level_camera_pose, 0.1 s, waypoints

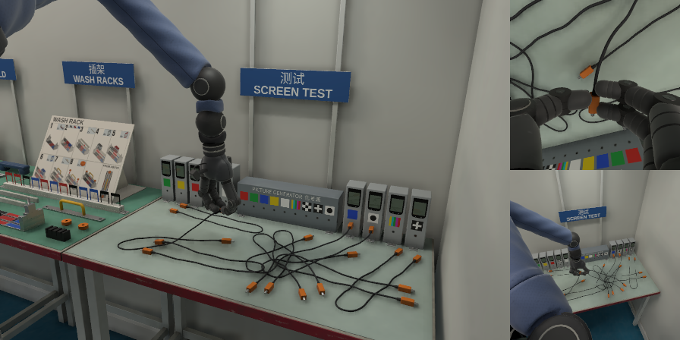R -88 448 1032, 9 99 8, -68 0 73, 4, tips 0 -16 159, 15 9 160, -15 13 160. Base. Camera 543, 0 30 95, 100 -2 0
R478612508509599508432500573004t500500500i500500500m500500500 B500500500

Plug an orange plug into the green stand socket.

R478612508509599508433500574000t500519488i500485491m500484492 B500501500
